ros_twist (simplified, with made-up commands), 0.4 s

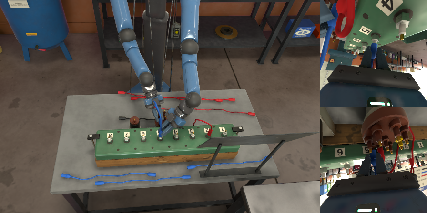R 656 174 956, 58 46 -67, -58 81 5, 18. L 761 207 999, 46 -53 -71, 76 65 0, 17. Base. Camera 1406 259 2038, -61 -7 -79, -18 98 5

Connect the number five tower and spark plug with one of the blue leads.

right_twist: {linear: {x: 0.000, y: -0.002, z: -0.044}, angular: {x: 0.00, y: 0.00, z: 0.00}}
right_gripper: {position: 0.000}
left_twist: {linear: {x: -0.002, y: 0.005, z: -0.043}, angular: {x: 0.00, y: 0.00, z: 0.00}}
left_gripper: {position: 0.000}
cmd_vel: {linear: {x: 0.000, y: 0.000}, angular: {z: 0.000}}
